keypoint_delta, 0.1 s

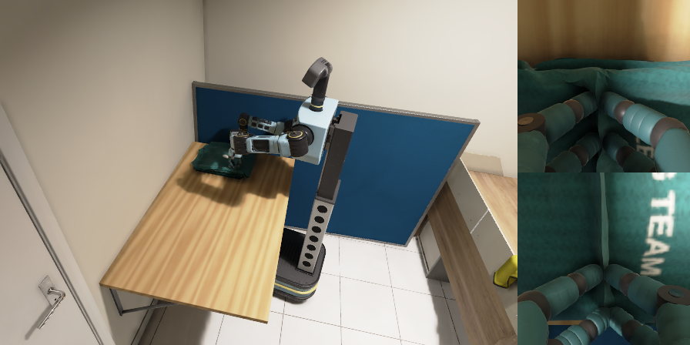R -17 1186 1730, 1 100 0, -98 1 18, 0, tips 19 -8 132, 19 8 132, -19 9 130, -19 0 129. L -53 1185 1538, 0 100 0, -98 0 18, 0, tips 19 3 131, 19 -11 132, -19 -9 133, -19 6 132. Base. Camera 1259, 5 62 78, 100 -8 0

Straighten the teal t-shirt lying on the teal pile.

R507501499t500532478i500457463m500462470r500535467 L507501499t500470477i500545463m500544462r500458462 B500500500
